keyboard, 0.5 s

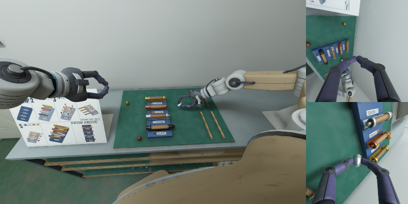R 175 530 444, -63 76 17, -72 -65 25, 15, tips 0 -15 145, 0 16 146. L -176 268 314, 30 63 72, -19 -70 69, 0, tips 0 5 146, 0 -7 147. Base. Head -26 49. Camera 1411, 0 75 66, 100 0 0

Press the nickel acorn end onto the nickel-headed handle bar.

R> a23 s37 k36 e24 j18 x15 L> d90 f53 w37 i2 e4 j1 thumb 0 1 0
